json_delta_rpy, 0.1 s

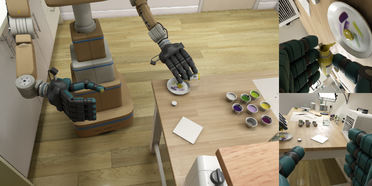R 624 -36 170, 43 90 -8, 90 -42 13, 89, tips 0 -59 181, 43 56 183, 14 56 183, -14 56 183, -43 56 183. L 521 422 75, 88 28 -38, -46 33 -82, 25, tips 0 26 179, 43 -25 183, 14 -25 183, -14 -25 183, -43 -25 183. Camera 1164 -28 818, -61 20 -76, 29 96 2

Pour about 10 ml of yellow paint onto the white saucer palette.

{"right": {"grip": 0.58}, "left": {"position": {"x": -0.6, "y": -0.4, "z": 0.2}, "rotation": {"roll": 0.9, "pitch": -0.3, "yaw": 0.0}, "grip": 0.06}}
